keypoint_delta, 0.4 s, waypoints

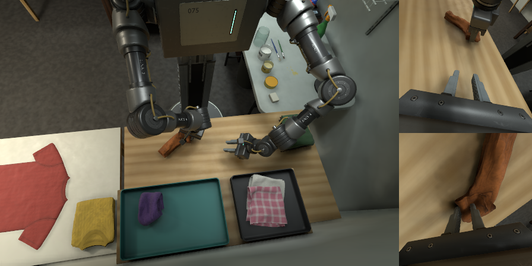R -3 1014 399, -12 99 4, -94 -13 32, 22. L 181 949 327, -66 72 22, 32 0 95, 30. Base. Camera 1831, 4 92 38, 100 -5 0

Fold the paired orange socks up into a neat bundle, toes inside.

R493503502496498502510501497 L500500500 B500500500
